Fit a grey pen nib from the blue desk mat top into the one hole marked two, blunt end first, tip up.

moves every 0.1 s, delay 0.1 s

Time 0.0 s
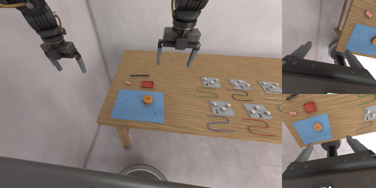C550 R532567345500600500599500489110e563476287 L418582354500600500599500490110e383501304

hold
B500500494
B500500479
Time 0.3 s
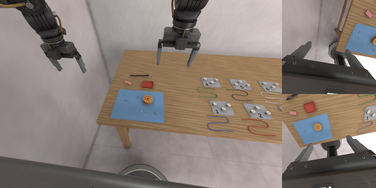C550 R532567345500600500599500489110e563476287 L418582354500600500599500490110e383501304

R501500500 L501500500 B500500461
R503500500 L503499501 B500500453
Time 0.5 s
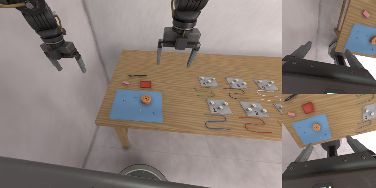C550 R532567345500600500599500489110e563476288 L418582354501600500599499490110e382501302

R504500500 L504499501 B500500456
B500500472
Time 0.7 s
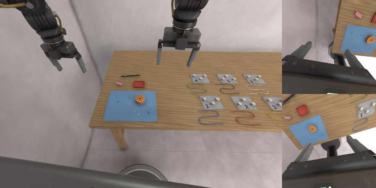C550 R532567345500600500599500489110e562476288 L418582354500600500599500490110e381501302

L498500499
R495499499 L495501498
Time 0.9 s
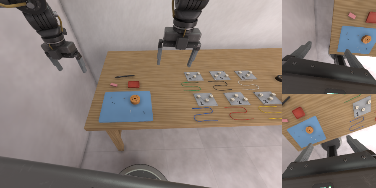C550 R532567345500600500599500489110e562475287 L418582354500600500599500490110e382501303

hold
hold
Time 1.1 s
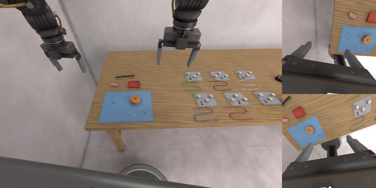C550 R532566345500600500599500489110e564476287 L418582354500600500599500490110e383501304

hold
hold
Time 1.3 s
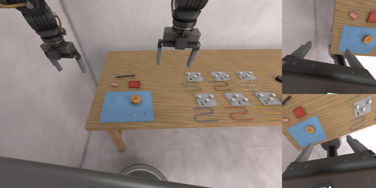C550 R531567345500600500599500489110e563476287 L418582354500600500599500490110e383501304

hold
R499500500
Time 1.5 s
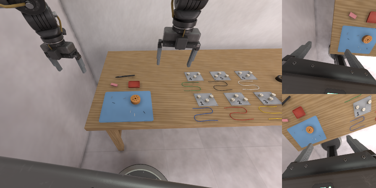C550 R531567345500600500599500489110e563476287 L417582354500600500599500490110e382501304

hold
hold
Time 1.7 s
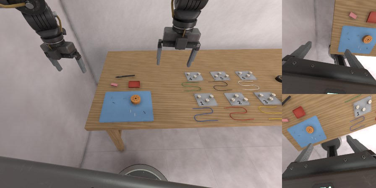C550 R532567345500600500599500489110e563476287 L418582354500600500599500490110e383501304

L501499500
R499502500500507502500 L507505500500504500460
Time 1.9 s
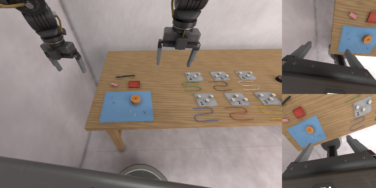C550 R531567345500600500599500489110e563476287 L417582354500600500599500490110e383501304

R496505501499520504500 L518514500500510500460
R494510502498536508500 L532524500500517500460
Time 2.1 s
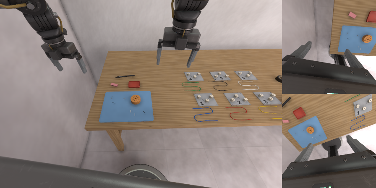C550 R531567346499600500599501484110e564476287 L419583354500600500599500487110e383501304

R493514504496548510500 L544530501500522500460
R494516504494554512500e544528524 L552533502500525500460e532509527
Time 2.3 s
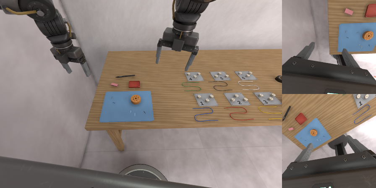C550 R530569346493600499591506459110e568478290 L426588354500600500597500475083e386503307

R493516504491556512500 L555533502500525500468e537511529
R493516503489556512500 L554532501500525500500e536519530
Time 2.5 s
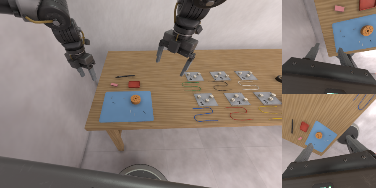C550 R528572347485599499570510429110e575482294 L435595354500600500591500459054e391505312

R491516503487556512500 L554533501500526500500
R491516504484555512500 L552536501500526499500
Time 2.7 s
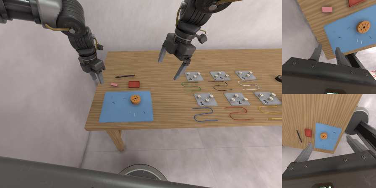C550 R527575347477597498537507408110e583489298 L446601355499600500583500444044e398507318

R492515504482554512500 L550537501501527499500
R493516504480553512500 L545542500501528500500
